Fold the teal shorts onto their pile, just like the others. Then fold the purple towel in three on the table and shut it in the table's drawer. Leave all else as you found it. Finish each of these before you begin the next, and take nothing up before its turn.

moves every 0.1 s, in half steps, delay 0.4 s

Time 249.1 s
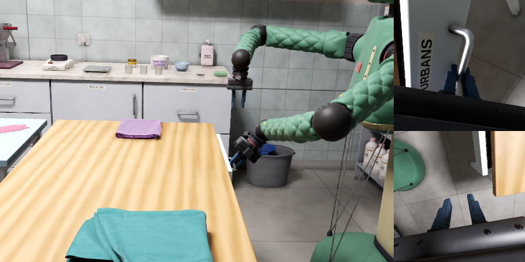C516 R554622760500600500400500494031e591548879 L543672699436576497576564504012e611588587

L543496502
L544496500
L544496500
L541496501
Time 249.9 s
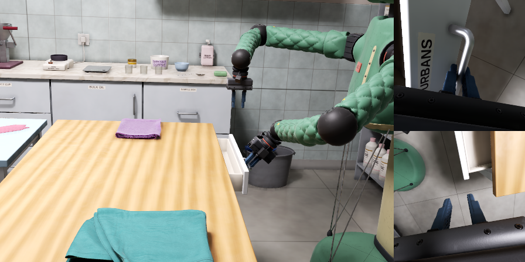C516 R554622760500600500400500494031e591548879 L559672700436576497576564504012e614591584

L528496500
L521496500
hold
hold
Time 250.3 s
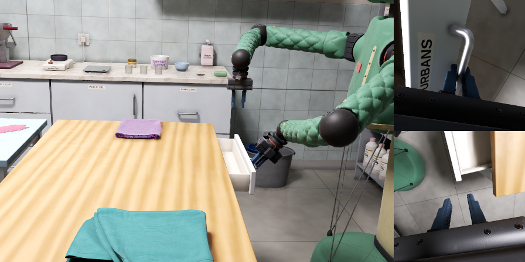C516 R554622760500600500400500494031e591548879 L565672701436576497576564504012e615592583

L517496499
L527496499
L534496500
L537496500
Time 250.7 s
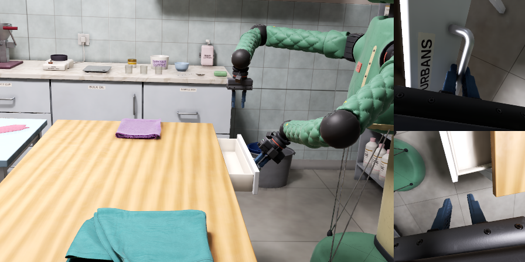C516 R554622760500600500400500494031e591548879 L568672701436576497576564504012e616593583

L540496499
L541496501e501502498
L543496499e502502501
L544496500e503504500
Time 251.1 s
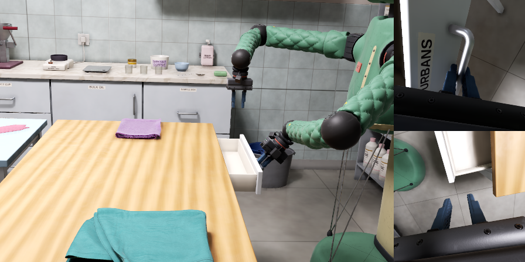C516 R554622760500600500400500494031e591548879 L571672701436576497576564504012e616594583

L544496500
L543496499
L540496499
L538496498
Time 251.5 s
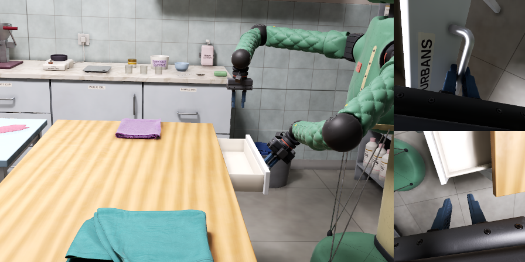C516 R554622760500600500400500494031e591548879 L578672701436576497576565504012e617595582

L534496500
L530496499
hold
L514496499
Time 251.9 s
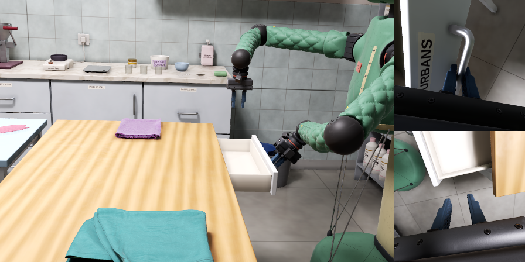C516 R554622760500600500400500494031e591548879 L585672702436576497576565504012e619597582

hold
hold
L524496499
L535496498e500500500
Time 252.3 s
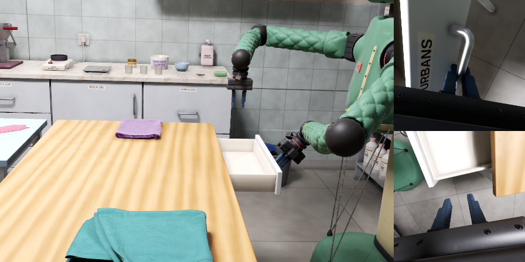C516 R554622760500600500400500494031e591548879 L589672702436576497576564504012e620599582

L530496499
L517496499
hold
hold
L524496499
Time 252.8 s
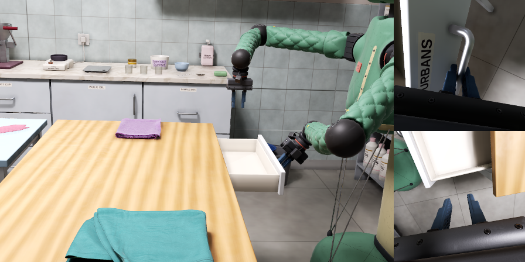C516 R554622760500600500400500494031e591548879 L592672702436576497576564504012e620600582

L535496498
L530496499
L517496499
hold
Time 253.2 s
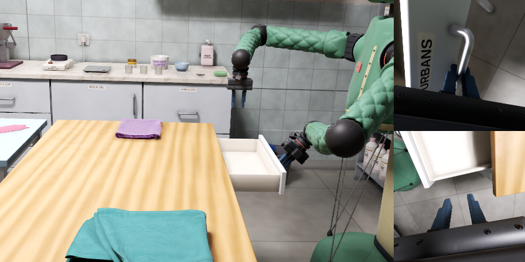C516 R554622760500600500400500494031e591548879 L593672702436577497576564504012e620600582

hold
L523496498
L535498498
L533498499
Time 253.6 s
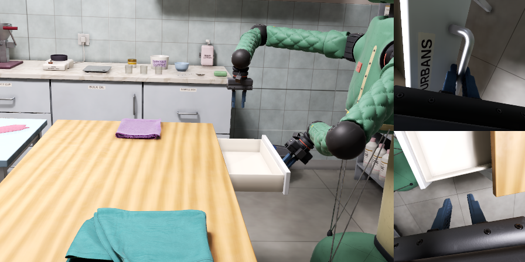C516 R554622760500600500400500494031e591548879 L596672702436576497576564504012e621601583

hold
hold
hold
L523498498
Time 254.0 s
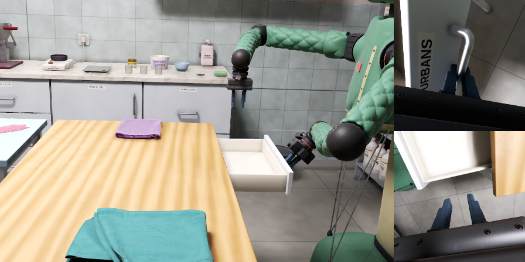C516 R554622760500600500400500494031e591548879 L600672702436576497576564504012e621602583

L535498498e500504503
L531498497
hold
hold
hold
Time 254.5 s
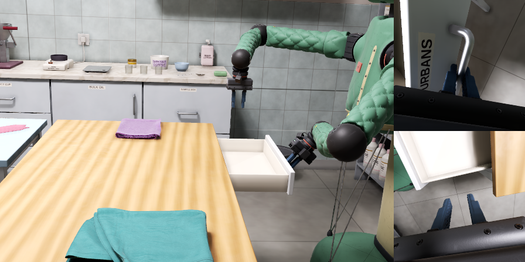C516 R554622760500600500400500494031e591548879 L601672702436576497576564504012e622603583

L523498498
L535498498
L531498497
hold
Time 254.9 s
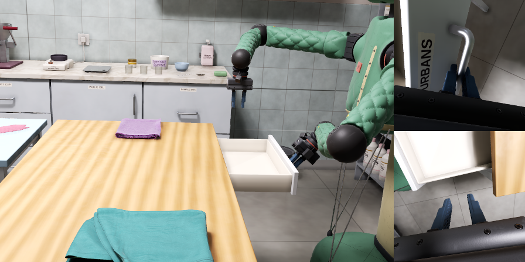C516 R554622760500600500400500494031e591548879 L604672702436576497576564504012e622604583

hold
hold
L524498497
L535498498
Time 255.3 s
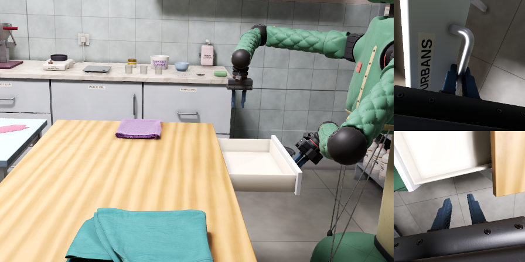C516 R554622760500600500400500494031e591548879 L608672703436576497576564504012e622606583

L531498497
hold
hold
hold
L504498498498502499510
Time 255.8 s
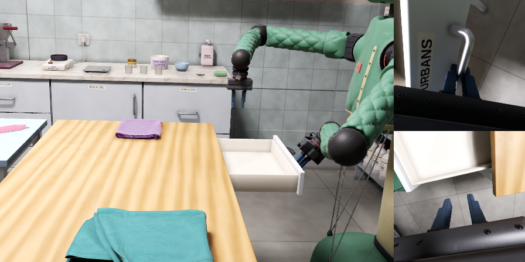C516 R554622760500600500400500494031e591548879 L610672703436576497576564504012e623607584

L500498500498502499518
hold
hold
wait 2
L504496501500500494500e491486498
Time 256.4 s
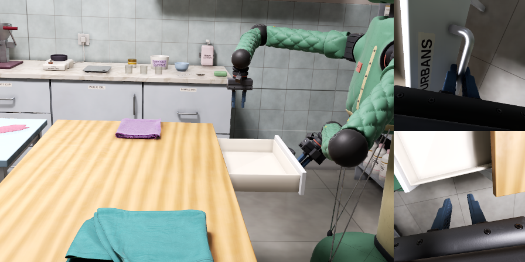C516 R554622760500600500400500494031e591548879 L611672703436577497576564504018e623608584

L507494501500500484500
L510488506501500477500
L515482510502500473500
L516476516500500472500
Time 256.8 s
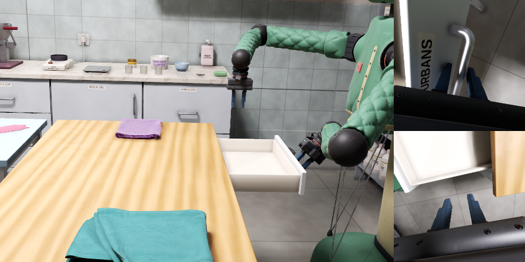C516 R554622760500600500400500494031e591548879 L611672703436577497577564504030e623608584

L512470520500500469500
L511464525501500467500e470470514
L511458525502500470500e470468514
L507460519501500480500e477476512
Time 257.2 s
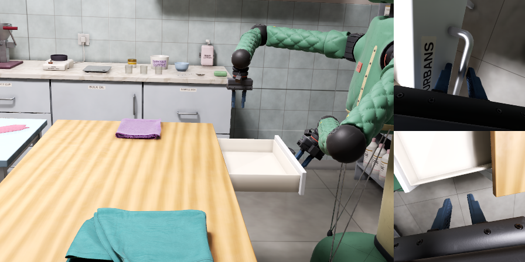C516 R554622760500600500400500494031e591548879 L613670704448586498586552504030e621604583

L505468512502500488500e486482507
L502470510501500490500
L501466511500500484500
L499466510501500477500
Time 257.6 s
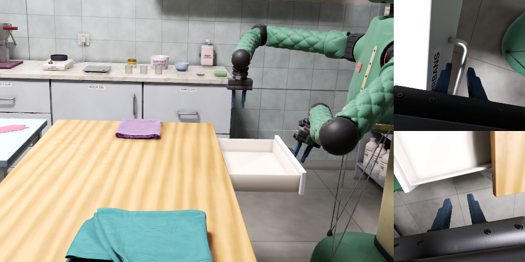C516 R554622760500600500400500494031e591548879 L615663709470595499595530504030e615598587

L497462510501498474500
L491458511501498474500
R500496500500500500505 L488454511501500477500
R497490500 L481454507502500486500
